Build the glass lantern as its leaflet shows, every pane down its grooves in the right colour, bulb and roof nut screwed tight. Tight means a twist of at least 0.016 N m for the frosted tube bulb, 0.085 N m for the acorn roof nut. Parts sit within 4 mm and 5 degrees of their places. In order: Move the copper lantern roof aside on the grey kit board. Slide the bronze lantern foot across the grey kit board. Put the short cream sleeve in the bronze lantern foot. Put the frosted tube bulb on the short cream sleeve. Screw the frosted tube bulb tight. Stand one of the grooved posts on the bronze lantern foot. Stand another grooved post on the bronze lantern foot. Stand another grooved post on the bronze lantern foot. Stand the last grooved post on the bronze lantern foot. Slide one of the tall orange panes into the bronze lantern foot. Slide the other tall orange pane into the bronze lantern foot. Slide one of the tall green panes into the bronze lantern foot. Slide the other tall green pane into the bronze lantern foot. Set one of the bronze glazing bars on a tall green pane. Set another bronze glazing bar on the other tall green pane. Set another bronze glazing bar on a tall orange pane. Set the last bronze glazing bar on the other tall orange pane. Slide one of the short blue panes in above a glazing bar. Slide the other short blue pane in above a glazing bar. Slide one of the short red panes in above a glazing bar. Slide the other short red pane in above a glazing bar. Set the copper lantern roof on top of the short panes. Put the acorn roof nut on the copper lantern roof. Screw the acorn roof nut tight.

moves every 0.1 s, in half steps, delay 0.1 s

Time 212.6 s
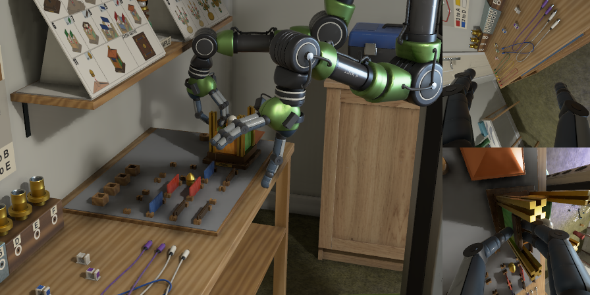C522 R493669714540590483584456467013t500485645i512516647m488516647e571602715 L508631551437571469564571531126t500575645i512426647m488426647e603605605

Rm500501500
R503498501
R503486501
R503468501
R500452500503500507500
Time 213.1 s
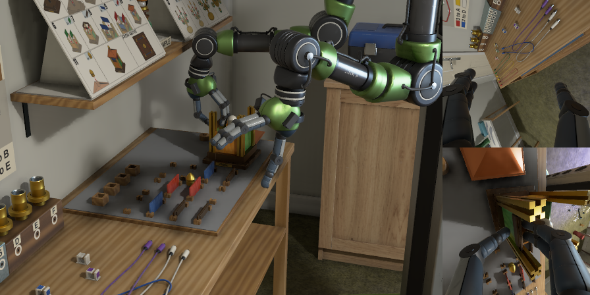C522 R493668714540590483584456467019t500481645i512518647m488518646e571602715 L508631551437571469564571531126t500575645i512426647m488426647e603605605

R498442501507500517500
R498434501511500530500
R498430501515500539500t500498500i500502500m500502500
R501434493516500541500
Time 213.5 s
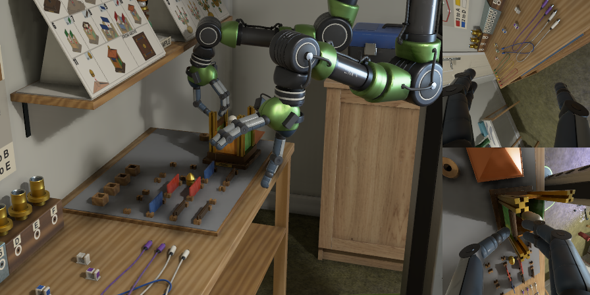C522 R492660714533593486587464465019t500481645i512518647m488518646e576603715 L508631551437571469564571531126t500575645i512426647m488426647e603605605

R501448478514498538500
R505468450511494530500
R505488421510490522500
R511510404506490515500
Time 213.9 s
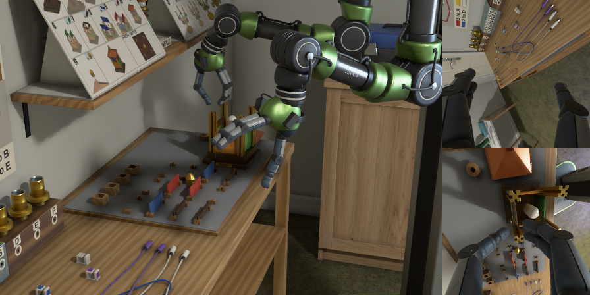C522 R492651711511599495593488464023t500479645i512519647m488520647e587605714 L508631551437571469564571531126t500575645i512426647m488426647e603605605

R515530400506492508500
R521556402
R529578405
R535594409502498499500
